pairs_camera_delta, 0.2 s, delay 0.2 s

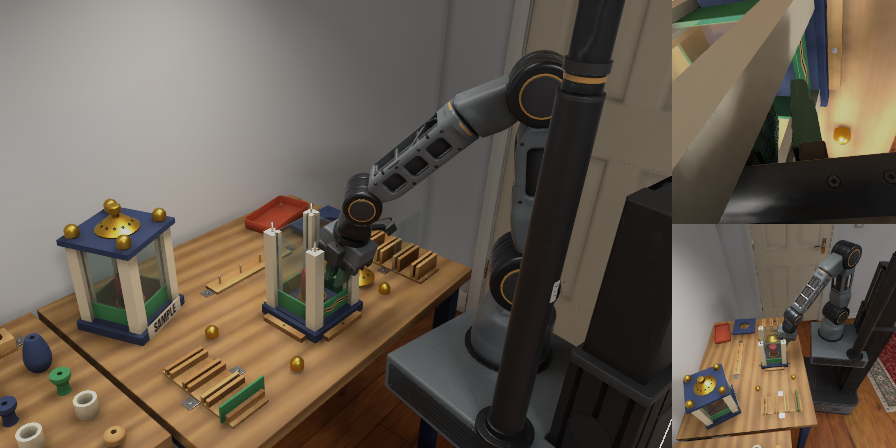R 4 99 1124, -24 76 61, 72 55 -41, 14. Base. Camera 1516, 2 -88 -48

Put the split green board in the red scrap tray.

position x=-1 y=+13 z=+8 rotation rx=-2.6 ry=+1.3 rz=-2.5 | base forward=+0 left=+0 turn_left=+0.0
